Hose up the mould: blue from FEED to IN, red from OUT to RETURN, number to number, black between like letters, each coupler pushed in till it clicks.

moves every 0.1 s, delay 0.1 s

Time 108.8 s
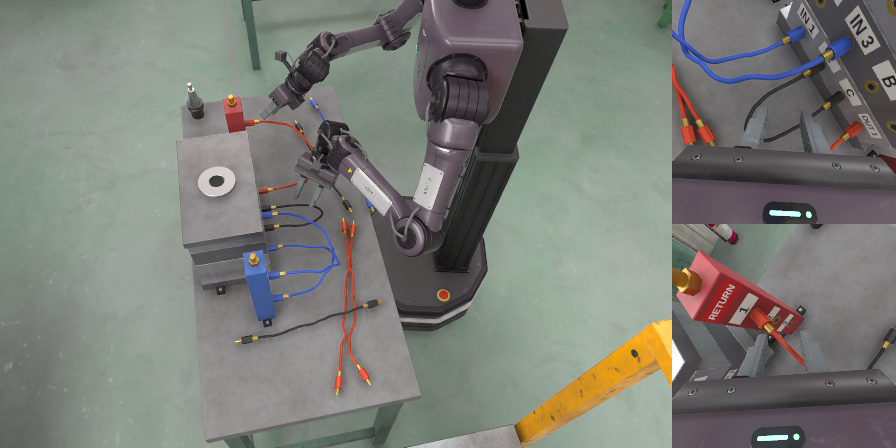C559 R449788514437578497546539580038e540767580 L477811454463584461412481543039e547763401

hold
hold
hold
B500496502
B500486507
B500471513
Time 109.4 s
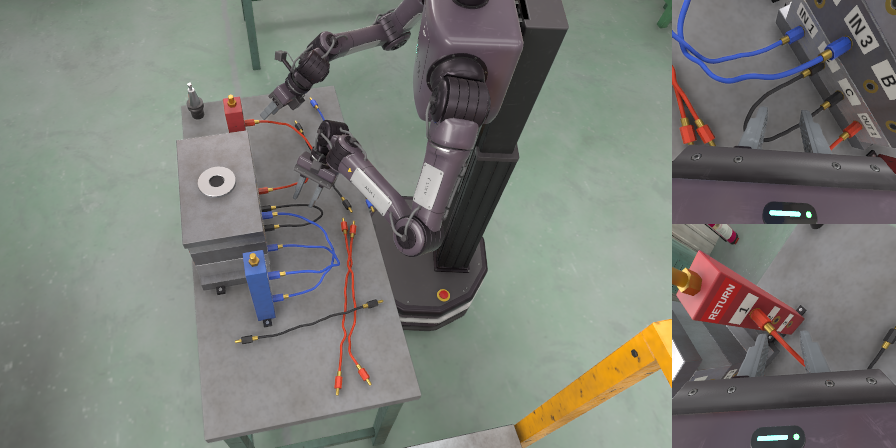C559 R449788514438578497546539580038e540767580 L477811454463584461412481543039e547763401

B500458518
B500449522
B500446524
B501448524
B501455521
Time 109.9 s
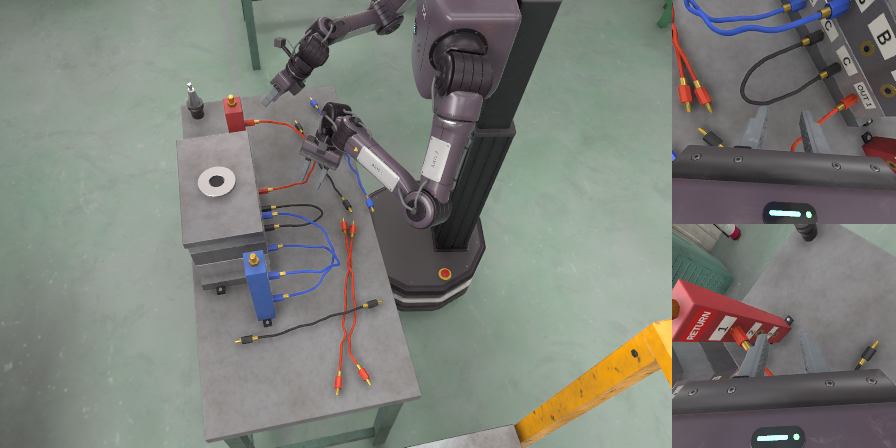C559 R448788529438578493540540583038e535767600 L480811471466584458409481537039e554763422

B500466516
B500479510
hold
hold
hold
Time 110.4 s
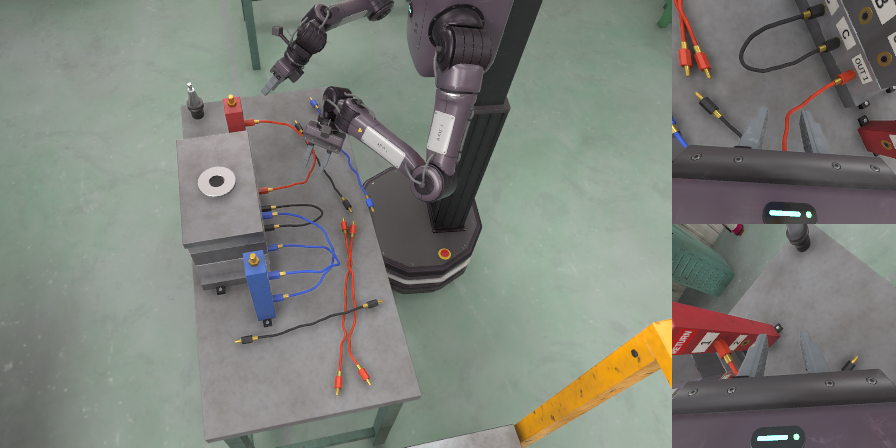C559 R447788538438578489535540585038e529767614 L482811482468584456407482532039e559763437

hold
hold
hold
hold
hold
